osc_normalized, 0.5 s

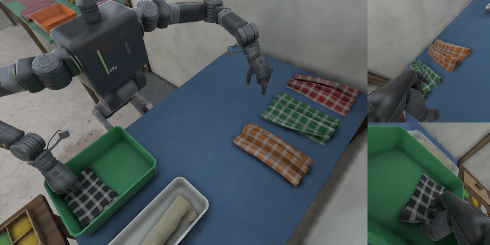R 214 -424 33, -14 0 -99, 99 -5 -14, 19, tips 15 23 124, 15 71 125, 7 44 74, -10 40 66, -22 39 60. L 517 342 102, 0 0 -100, -97 26 0, 47, tips 15 -4 124, 15 -89 125, 6 -43 74, -10 -40 66, -21 -39 60. Base. Camera 779 -311 740, -48 39 -79, 74 66 -12

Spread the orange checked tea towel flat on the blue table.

[0.055, 0.001, 0.153, 0.000, 0.000, 0.000, 0.60, 0.000, 0.000, 0.000, 0.000, 0.000, 0.000, 0.000, 0.000, 0.000, 0.000, 0.000, 0.000, 0.000, 0.000, 0.000, 0.000, 0.000, 0.000, 0.000, 0.000, 0.000, 0.02, 0.000, 0.000, 0.000, 0.000, 0.000, 0.000, 0.000, 0.000, 0.000, 0.000, 0.000, 0.000, 0.000, 0.000, 0.000, 0.000, 0.000, 0.000]
